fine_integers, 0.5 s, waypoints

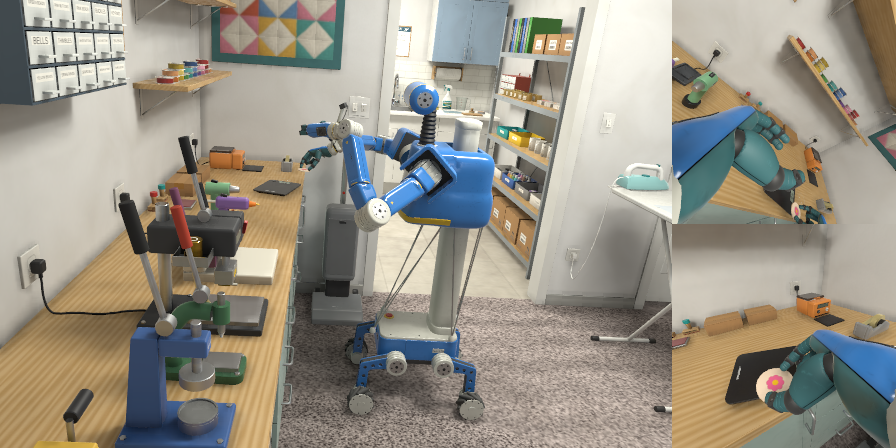R 553 -272 126, 50 50 -71, 71 -71 0, 24, tips 15 20 124, 15 74 125, 6 44 66. L 520 101 375, 17 -98 -4, -95 -17 24, 46, tips 15 -16 125, 21 -78 125, 4 -77 125. Base. Camera 473 2146 688, -3 -94 -33, -100 1 7
55267,-27225,12570,-24587,-10173,-10207,2420,1459,2001,12404,1496,7406,12507,633,4436,6562,51957,10073,37532,14584,-9517,11319,4603,1503,-1624,12456,2066,-7776,12528,432,-7678,12510,0,0,0

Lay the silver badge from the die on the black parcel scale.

55220,-27201,12615,-24597,-10139,-10180,862,1552,2502,12400,1540,6904,12437,631,4359,6713,51884,10107,37570,14573,-9572,11363,4652,1485,-1604,12413,2067,-7840,12549,432,-7695,12514,-13,-2238,1
